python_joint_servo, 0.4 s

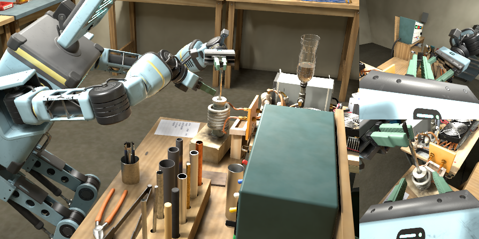R joints 141 28 -93 104 60 -53 -123, 630 6 263, 68 46 -57, 56 -83 1, 68. L joints 106 20 -36 64 123 -66 121, 680 49 330, 8 -100 0, -100 -8 1, 12. Torso joints 257. Base. Camera 660 -1429 865, -7 89 -45, 100 9 1
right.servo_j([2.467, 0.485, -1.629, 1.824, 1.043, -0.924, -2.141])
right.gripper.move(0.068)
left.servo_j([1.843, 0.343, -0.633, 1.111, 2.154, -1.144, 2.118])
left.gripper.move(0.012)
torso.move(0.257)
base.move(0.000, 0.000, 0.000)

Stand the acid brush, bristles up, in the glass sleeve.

right.servo_j([2.484, 0.656, -1.657, 1.945, 0.928, -1.001, -2.021])
right.gripper.move(0.053)
left.servo_j([1.719, 0.338, -0.618, 1.113, 2.148, -1.147, 2.003])
left.gripper.move(0.000)
torso.move(0.259)
